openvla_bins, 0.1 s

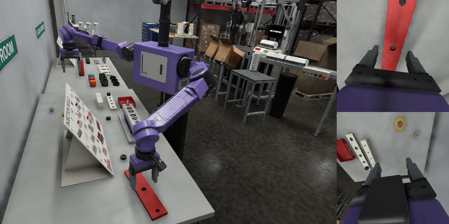R -573 -250 1290, -8 90 43, -92 10 -37, 72. L -90 257 799, -8 90 44, -85 17 -49, 77. Base. Camera 635, 8 -90 -44

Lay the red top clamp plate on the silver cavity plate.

128 128 128 128 128 128 195 128 132 131 128 128 128 208 128 128 128
